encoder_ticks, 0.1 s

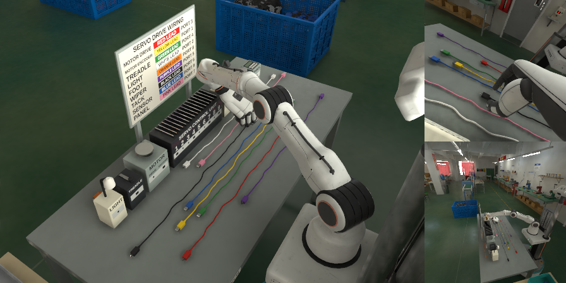R joints 28 65 44 -70 121 117, 585 -435 50, 1 -25 -97, -100 -3 -1, 20, tips 22 37 176, 22 96 178, 9 62 105, -14 57 94, -30 55 85. Torso joints 516. Base. Camera 8 720 1095, 40 -62 -67, -84 -54 -1
2365,2792,2547,1252,3428,3377,20,22,37,176,22,96,178,9,62,105,-14,57,94,-30,55,85,516,0,0,2048

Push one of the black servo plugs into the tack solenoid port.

2370,2806,2539,1257,3408,3378,16,22,40,176,22,91,178,9,61,105,-14,57,94,-30,55,85,516,0,0,2048
